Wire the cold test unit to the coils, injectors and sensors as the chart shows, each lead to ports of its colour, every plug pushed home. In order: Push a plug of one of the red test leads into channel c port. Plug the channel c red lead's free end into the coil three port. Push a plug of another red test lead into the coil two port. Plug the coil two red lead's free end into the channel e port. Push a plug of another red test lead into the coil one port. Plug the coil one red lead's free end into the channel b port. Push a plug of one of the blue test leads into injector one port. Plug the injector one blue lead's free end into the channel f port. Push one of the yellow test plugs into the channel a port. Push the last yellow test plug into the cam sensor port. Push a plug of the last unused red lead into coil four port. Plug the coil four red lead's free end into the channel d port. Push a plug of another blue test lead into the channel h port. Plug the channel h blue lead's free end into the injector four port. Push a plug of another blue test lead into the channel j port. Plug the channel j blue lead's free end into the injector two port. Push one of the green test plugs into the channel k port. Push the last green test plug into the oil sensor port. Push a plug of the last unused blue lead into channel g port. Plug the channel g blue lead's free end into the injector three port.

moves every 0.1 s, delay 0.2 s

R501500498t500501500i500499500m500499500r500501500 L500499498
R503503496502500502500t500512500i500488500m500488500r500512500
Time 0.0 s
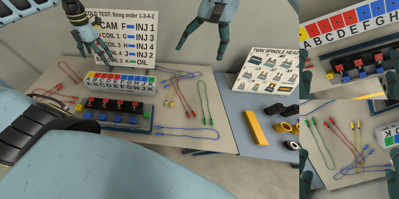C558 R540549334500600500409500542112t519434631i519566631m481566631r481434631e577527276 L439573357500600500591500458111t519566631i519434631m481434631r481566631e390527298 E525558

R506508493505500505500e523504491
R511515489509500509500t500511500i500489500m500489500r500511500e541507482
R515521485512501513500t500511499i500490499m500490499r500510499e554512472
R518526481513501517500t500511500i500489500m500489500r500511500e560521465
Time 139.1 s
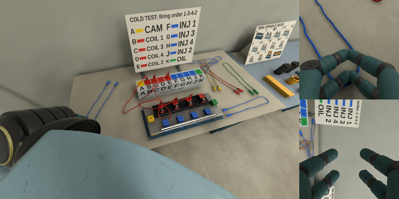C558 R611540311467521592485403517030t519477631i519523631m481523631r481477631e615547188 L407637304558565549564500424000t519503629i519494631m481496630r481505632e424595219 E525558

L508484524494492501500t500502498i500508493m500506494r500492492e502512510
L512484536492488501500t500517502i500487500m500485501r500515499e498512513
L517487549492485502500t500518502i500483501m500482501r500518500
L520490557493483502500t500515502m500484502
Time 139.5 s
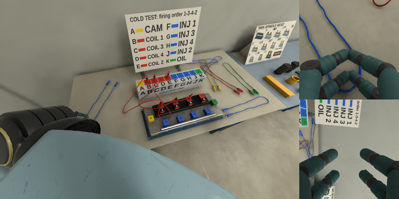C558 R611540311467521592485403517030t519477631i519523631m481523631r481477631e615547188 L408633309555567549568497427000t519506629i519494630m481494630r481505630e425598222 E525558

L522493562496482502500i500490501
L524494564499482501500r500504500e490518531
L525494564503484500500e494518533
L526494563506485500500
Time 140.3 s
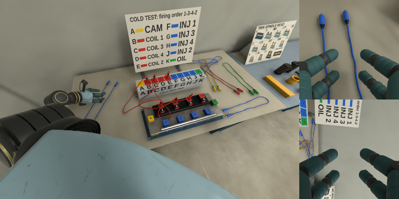C558 R611540311467521592485403517030t519477631i519523631m481523631r481477631e615547187 L424629349535569564590496456030t519523631i519477631m481477631r481523631e422611243 E525558

L524499550521493494500
L521501544521495493500
L516504534518497494500
L512506524514498495500
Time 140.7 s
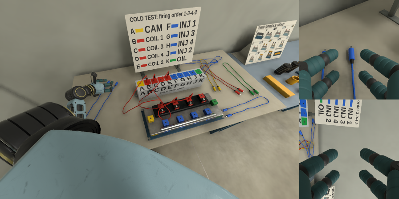C558 R611540311467521592485403517030t519477631i519523631m481523631r481477631e615547187 L432628368532551580593499464030t519523631i519477631m481477631r481523631e431616252 E525558

L506506513
L503504505504499499500
hold
hold
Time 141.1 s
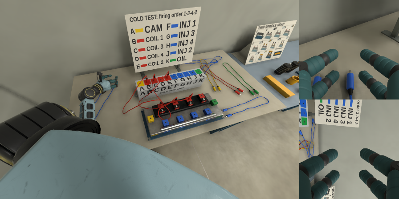C558 R611540311467521592485403517030t519477631i519523631m481523631r481477631e615547187 L436629376532537587594499466030t519523631i519477631m481477631r481523631e435617254 E525558

hold
L498508497501500500500t500497499i500504499m500504499r500496499
L498515494t500487496i500519494m500519494r500481494
L498521493t500496499i500505499m500505499r500495499
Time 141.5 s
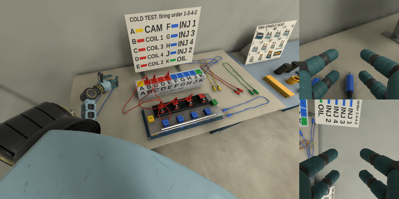C558 R611540311467521592485403517030t519477631i519523631m481523631r481477631e615547187 L437629377532536588594500466030t519523631i519477631m481477631r481523631e435617254 E525558

L499521494t500487495i500520492m500520492r500481492
L499517496t500504502i500496502m500496502r500504502
L499512498t500495499i500509497m500509497r500491497
Lt500506503i500489504m500489504r500510504
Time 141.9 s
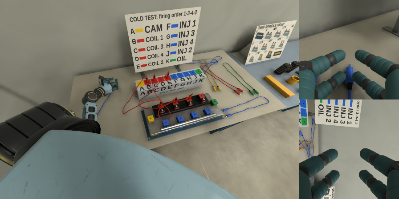C558 R611540311467521592485403517030t519477631i519523631m481523631r481477631e615547187 L436635375532535588594500466004t519512628i519492627m481491627r481509627e435617252 E525558

Lm500491503r500510504
Lt500505502m500491503r500511504
L499502500500500500500i500495502m500493503
L499502500i500498501m500494502
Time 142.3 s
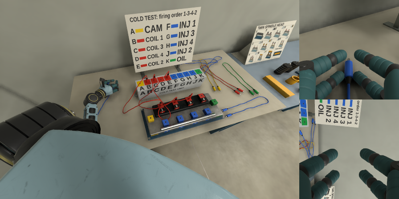C558 R611540311467521592485403517030t519477631i519523631m481523631r481477631e615547188 L436637375532535588594500466015t519517630i519485630m481484630r481516631e435617252 E525558

hold
Lt500498500i500502500m500500501r500500501
Lt500495500i500505500m500506500r500495500
Lm500507499r500494499
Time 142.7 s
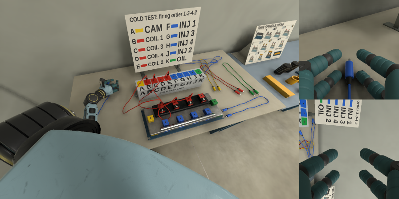C558 R611540311467521592485403517030t519477631i519523631m481523631r481477631e615547188 L436637375532535588594500466019t519518631i519482631m481481632r481519632e435617252 E525558

Lt500495500i500505500m500508499r500492499
Lt500495500i500505500m500508499r500493499
Lt500495500i500505500m500507499r500493499
Lt500495500i500505500m500505499r500496499
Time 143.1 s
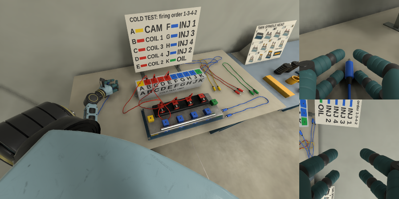C558 R611540311467521592485403517030t519477631i519523631m481523631r481477631e615547188 L436637375532535588594500466007t519511631i519488631m481485632r481514632e435617252 E525558

Lt500495500i500505500m500502499r500499499
Lt500496500i500505500
L500499500t500499499i500502499m500506498r500495498
L500495500t500496497i500508496m500512495r500489496
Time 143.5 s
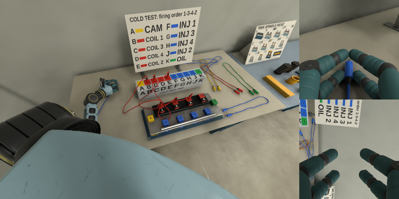C558 R611540311467521592485403517030t519477631i519523631m481523631r481477631e615547188 L436637375531535588594501466000t519506631i519492631m481486632r481513631e435617252 E525558

L499487500t500492495i500514492m500519492r500483493
L499479500t500490494i500516491m500521490r500480491
L499480499t500490495m500520491
L499487499t500491496
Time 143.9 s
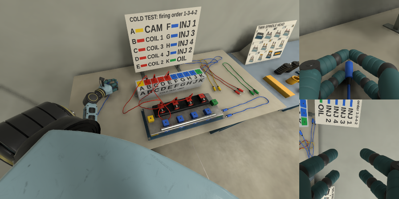C558 R611540311467521592485403517030t519477631i519523631m481523631r481477631e615547187 L436634374532536588594500466000t519505630i519494630m481488631r481512631e435617251 E525558

hold
hold
hold
hold
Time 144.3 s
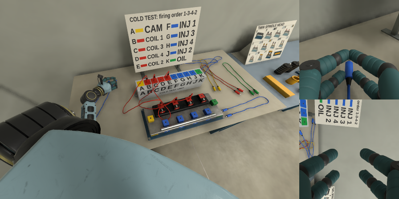C558 R611540311467521592485403517030t519477631i519523631m481523631r481477631e615547187 L436631374532535588594500466000t519505630i519494630m481488631r481512631e435617251 E525558

hold
hold
L499499499
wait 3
L503490499498500502500
L509479498496501504500
L518467497492501507500
L527459497488501510500
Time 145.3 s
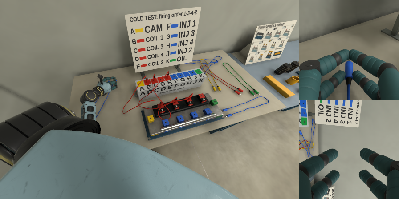C558 R611540311467521592485403517030t519477631i519523631m481523631r481477631e615547187 L437629374531537588594501466000t519505630i519494630m481488631r481512631e435617252 E525558

L536455497484501512500
L543453497482501514500
L548454495482501514500
L551455493482502514500
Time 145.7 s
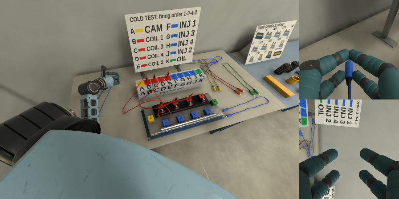C558 R611540311467521592485403517030t519477631i519523631m481523631r481477631e615547187 L449614373527555579593508463000t519505630i519494630m481488631r481512631e437619261 E525558

L553457488483502512500
L551460485484502511500
L539470485488502508500
L526481487492502506500
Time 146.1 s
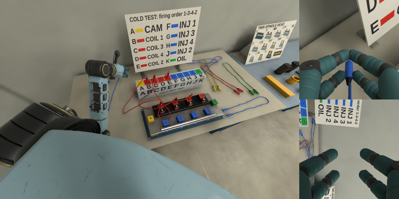C558 R611540311467521592485403517030t519477631i519523631m481523631r481477631e615547187 L464602370519571568591514460000t519505630i519494630m481488631r481512631e441617283 E525558

L515488490495502503500
L511492492496502502500
L512488495498502501500e494492519
L517482499502503500500e449476537
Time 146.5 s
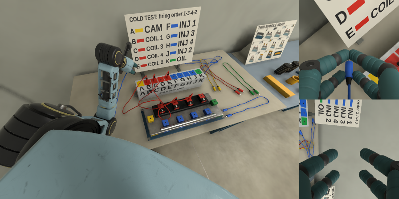C558 R611540310467521592485403517030t519477631i519523631m481523631r481477631e614547187 L473595366515578561589516457000t519505630i519494630m481488631r481512631e445614292 E525558

L513488495499502501500e404450550
L506498490494501502500e408443544
L501503487491500502500e444454530
L508497483491500502500e483469525
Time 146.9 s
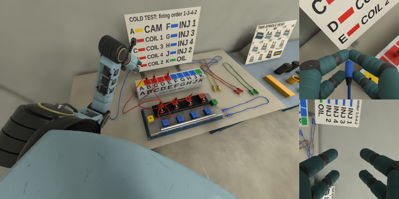C558 R611540311467521592485403517030t519477631i519523631m481523631r481477631e614547187 L478590365514578561588519456000t519505630i519494630m481488631r481512631e423602306 E525558

L525487474490503504500e495453539
L537483463487504507500e500430552
L540486454483504509500e507417553
L537492449481503510500e520425543
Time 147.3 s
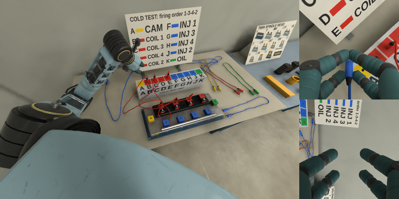C558 R611539311467521592485403517030t519477631i519523631m481523631r481477631e615547187 L484589358512584553586518453000t519505630i519494630m481488631r481512631e419587319 E525558

L536498446479504510500e531437533
L536501444478505511500e543453525
L536503443478506511500e548465519
L537503443477506510500e551472513
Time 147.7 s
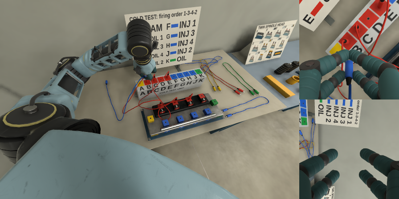C558 R611540310467521592485403517030t519477631i519523631m481523631r481477631e614547187 L497587341502594535582518446000t519505630i519494630m481488631r481512631e428565331 E525558

L536505443477506509500e547473509
Re500498501 L534509444476506509500e545473506
L532515446477506508500e541475502
L529523450478505507500e537481500
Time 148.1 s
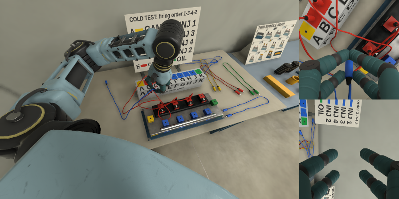C558 R611540310467521592485403517030t519477631i519523631m481523631r481477631e614546187 L510589319490599508575513436000t519505630i519494630m481488631r481512631e445555335 E525558

Re500498501 L525534457481504505500e531486497
L519540466484503504500e525498497
L512540477489502502500e518507497
L507533486493501500500
